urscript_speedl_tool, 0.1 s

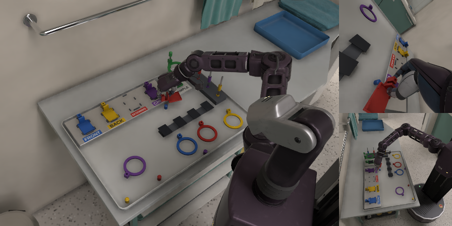R 40 860 830, -8 97 23, -94 0 -33, 14, tips 12 20 104, 13 58 105, 5 37 55, -8 35 48, -18 35 44. Base. Camera 1684, 5 76 65, 100 -7 0

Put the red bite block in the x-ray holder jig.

speedl(in_tool([-0.034, 0.098, 0.007, 0.19, -0.02, 0.84]), a=5)
rq_move(254)
set_thumb([0.000, 0.000, 0.000])
set_index([0.000, 0.000, 0.000])
set_middle([0.000, 0.000, 0.000])
set_ring([0.000, 0.000, 0.000])
set_little([0.000, 0.000, 0.000])
set_base([0.000, 0.000, 0.00])
